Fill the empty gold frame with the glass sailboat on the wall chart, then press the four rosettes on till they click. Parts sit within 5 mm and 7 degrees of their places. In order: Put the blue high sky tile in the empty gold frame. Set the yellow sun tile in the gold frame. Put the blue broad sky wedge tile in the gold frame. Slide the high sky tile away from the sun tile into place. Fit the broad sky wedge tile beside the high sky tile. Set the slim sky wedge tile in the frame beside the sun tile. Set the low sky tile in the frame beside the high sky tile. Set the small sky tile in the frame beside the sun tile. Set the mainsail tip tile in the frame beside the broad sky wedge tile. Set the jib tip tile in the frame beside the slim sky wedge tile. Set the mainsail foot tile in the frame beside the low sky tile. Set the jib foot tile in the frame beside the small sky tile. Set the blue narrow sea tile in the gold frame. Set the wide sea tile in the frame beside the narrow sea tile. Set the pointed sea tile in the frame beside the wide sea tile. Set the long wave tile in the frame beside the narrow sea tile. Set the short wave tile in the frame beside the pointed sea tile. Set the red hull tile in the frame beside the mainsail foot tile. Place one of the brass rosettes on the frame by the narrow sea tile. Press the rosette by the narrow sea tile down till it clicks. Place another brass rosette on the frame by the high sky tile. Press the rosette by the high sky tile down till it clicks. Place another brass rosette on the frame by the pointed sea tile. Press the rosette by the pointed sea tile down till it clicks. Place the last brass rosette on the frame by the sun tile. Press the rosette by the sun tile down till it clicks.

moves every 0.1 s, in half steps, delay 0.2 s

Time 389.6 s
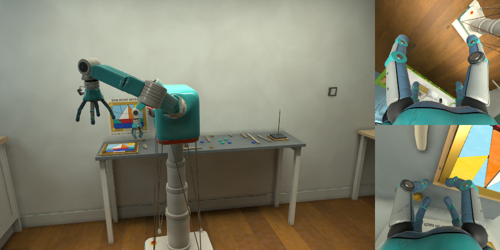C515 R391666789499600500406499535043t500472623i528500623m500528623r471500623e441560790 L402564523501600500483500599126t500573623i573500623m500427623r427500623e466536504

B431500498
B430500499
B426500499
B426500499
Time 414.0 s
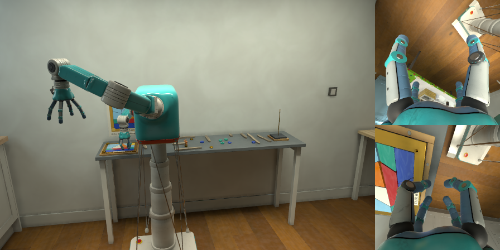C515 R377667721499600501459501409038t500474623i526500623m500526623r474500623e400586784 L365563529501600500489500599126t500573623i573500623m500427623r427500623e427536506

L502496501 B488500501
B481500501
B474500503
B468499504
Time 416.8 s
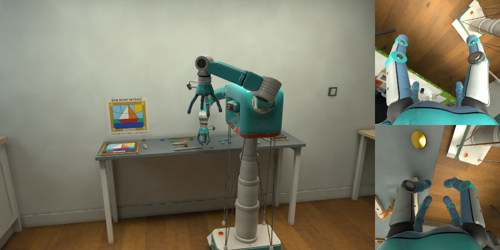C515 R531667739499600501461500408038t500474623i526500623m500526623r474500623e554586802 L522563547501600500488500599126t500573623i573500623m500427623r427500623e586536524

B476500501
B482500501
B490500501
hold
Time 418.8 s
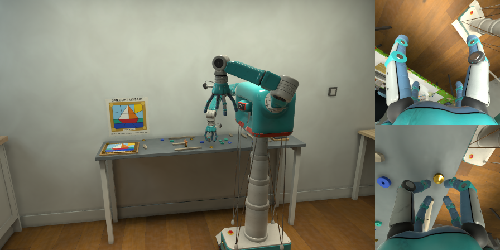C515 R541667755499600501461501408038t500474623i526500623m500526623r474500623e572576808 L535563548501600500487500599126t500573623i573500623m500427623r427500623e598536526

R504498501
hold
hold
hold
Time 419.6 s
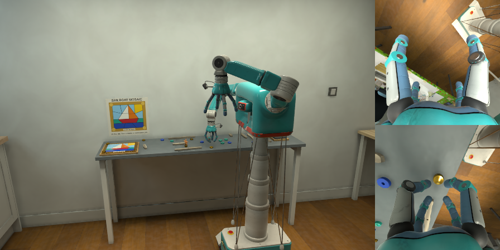C515 R542668755499600501461501408038t500474623i526500623m500526623r474500623e572577808 L535563548501600500487500599126t500573623i573500623m500427623r427500623e598536526

R503550500
R500532500
R502516501
hold
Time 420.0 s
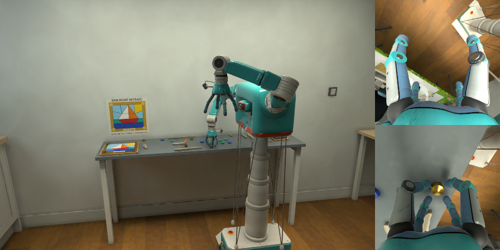C515 R543679755499600501461501408038t500474623i526500623m500526623r474500623e572585806 L535563548501600500487500599126t500573623i573500623m500427623r427500623e598536526

hold
hold
R500498500
hold
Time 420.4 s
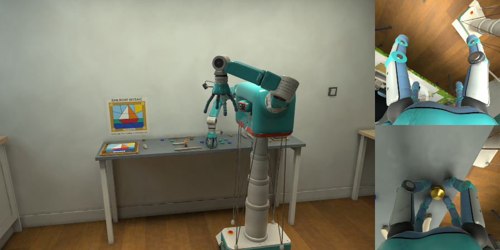C515 R543680755499600501461500408038t500474623i526500623m500526623r474500623e572585806 L535563548501600500487500599126t500573623i573500623m500427623r427500623e598536526

hold
Rt500505500i495500500m500496500r505500500
hold
Rt500506500m500496500r505500500
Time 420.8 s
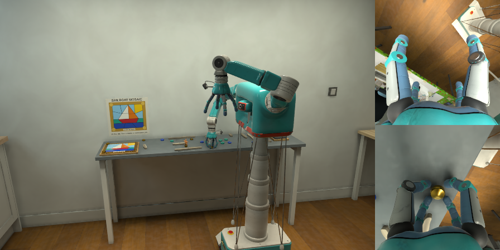C515 R543680755499600501461501408038t500474623i526500623m500526623r474500623e572586806 L535563548501600500487500599126t500573623i573500623m500427623r427500623e598536526

Rt500505500i495500500m500495500r506500500
Rt500505500i495500500r505500500
Rt500505500i495500500m500495500r506500500
Rt500503499i497500499m500496499r504500498
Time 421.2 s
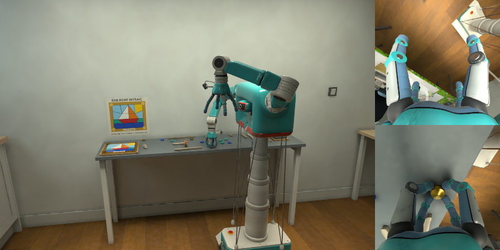C515 R542680755499600501461501408027t500481624i520500623m500521623r480500624e572585806 L535563548501600500487500599126t500573623i573500623m500427623r427500623e598536526

Rt500507496i491500495m500490495r511500494
Rt500511494i485500492m500484492r517500491
Rt500512493i484500491m500483491r517500491
R500496500t500511494i484500492r516500492
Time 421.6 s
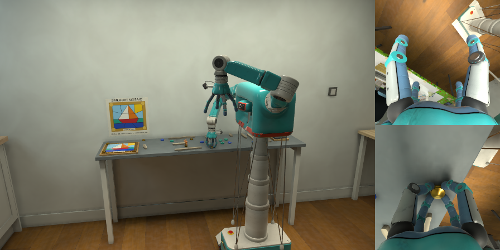C515 R543680755499600501461501408024t500483623i519500623m500520623r481500623e572586806 L535563548501600500487500599126t500573623i573500623m500427623r427500623e598536526

R500494500i485500493
R500488500
R500482500
R495462497500492500500
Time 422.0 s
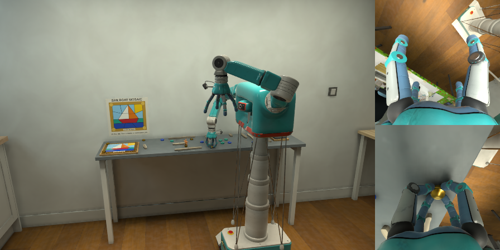C515 R543680755499600501461501408023t500483623i518500622m500520623r482500623e572585807 L535563548501600500487500599126t500573623i573500623m500427623r427500623e598536526

R484434491500478500500
R464432482500456500500
R447460472500434500500
R432486464501416498500
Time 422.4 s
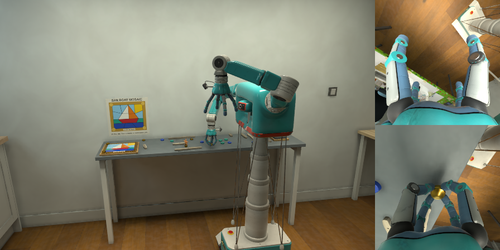C515 R540670753499600501472501404023t500483623i518500622m500520623r482500623e569579807 L535563548501600500487500599126t500573623i573500623m500427623r427500623e598536526

R426494462501408498500
R425496461501406498500
R423496460500404500500
R425496461500406500500
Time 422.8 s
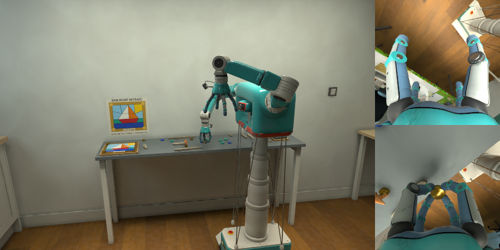C515 R528667747499600501524501403023t500483623i518500622m500520623r482500623e561581802 L535563548501600500487500599126t500573623i573500623m500427623r427500623e598536526

R428496463500412500500
R443496469500426500500
R462496480500448500500
R480496490502472501500
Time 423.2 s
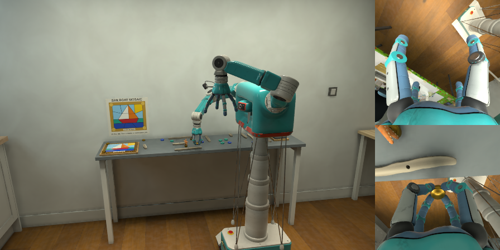C515 R509667737500600501584501446023t500483623i518500622m500520623r482500623e547583791 L535563548501600500487500599126t500573623i573500623m500427623r427500623e598536526

R493496495502488501500
hold
hold
hold
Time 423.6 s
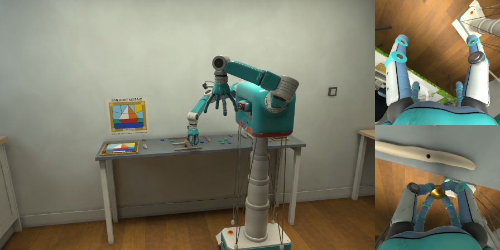C515 R505666735499600502593501462023t500483623i518500622m500520623r482500623e544584788 L535563548501600500487500599126t500573623i573500623m500427623r427500623e598536526

R502498501 B504500500
B512500500
B521500500
B529500500
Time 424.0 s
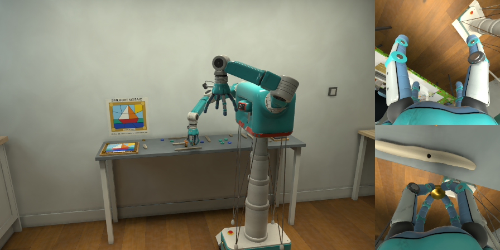C515 R505666735499600501593502462023t500483623i518500622m500520623r482500623e544584788 L535563548501600500487500599126t500573623i573500623m500427623r427500623e597536526

B537500500
B545500500
B553500500
B559500500
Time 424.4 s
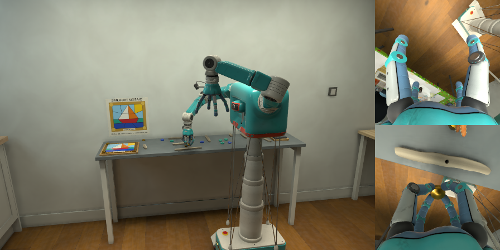C515 R493666734499600501593502462023t500483623i518500622m500520623r482500623e532584787 L523563547501600500487500599126t500573623i573500623m500427623r427500623e585536524

B563500500
B567500500
B570500499
B571500499
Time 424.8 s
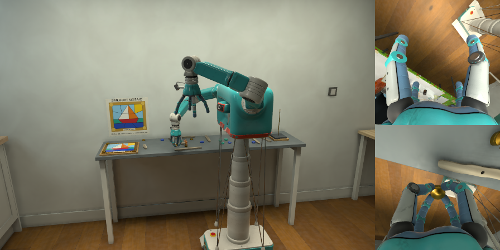C515 R469666731499600501593501462023t500483623i518500622m500520623r482500623e508584784 L498563543501600500487500599126t500573623i573500623m500427623r427500623e561536521

Rt500510495i485501493r515501493 B571500499
B570500499
B568500499
B565500499
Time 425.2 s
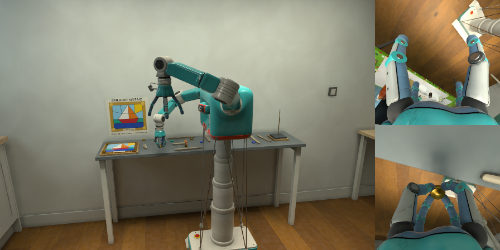C515 R435666726499600501593501462023t500483623i518500622m500520623r482500623e471584779 L465563539501600500487500599126t500573623i573500623m500427623r427500623e524536516

B560500499
B554500499
B547500499
B540500499
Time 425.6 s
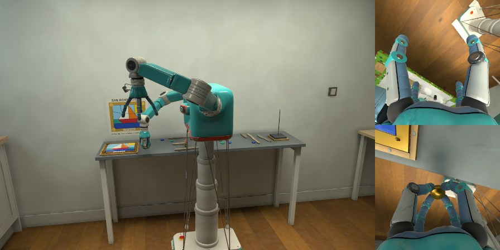C515 R408667723499600501593501462023t500483623i518500622m500520623r482500623e445584776 L438564536501600500487500599126t500573623i573500623m500427623r427500623e498536513

B532500499
B524500500
B515500500
hold
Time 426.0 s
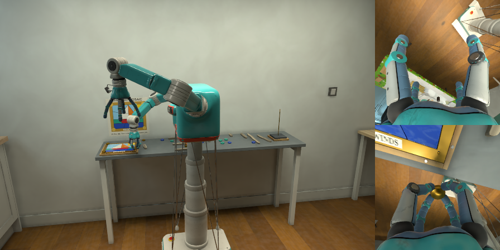C515 R394667721499600501593501462023t500483623i518500622m500520623r482500623e433584774 L423564534501600500487500599126t500573623i573500623m500427623r427500623e486536511

Ri485501493r515501493
Ri485501493r515501493
Ri485501493r515501493
Ri485501493r515501493
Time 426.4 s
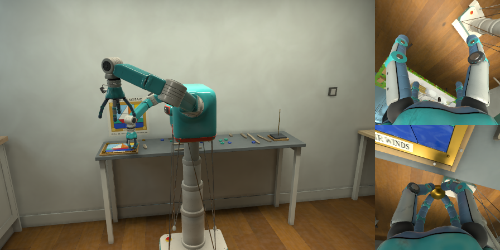C515 R391666721499600501592501462023t500483623i518500622m500520623r482500623e430584774 L420563533501600500488500599126t500573623i573500623m500427623r427500623e482536511

Ri485501493r515501493
Ri485501493m500483492r515501493
Ri485501493r515501493
Ri485501493r515501493
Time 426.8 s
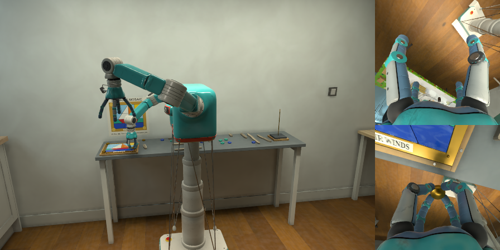C515 R391666721499600501592501462023t500483623i518500622m500520623r482500623e430584774 L420563533501600500488500599126t500573623i573500623m500427623r427500623e482536511

Ri485501493r515501493
R500498503i485501493r515501493 B500500500
R500496517i485501493r515501493
R496496536i485501493r515502493
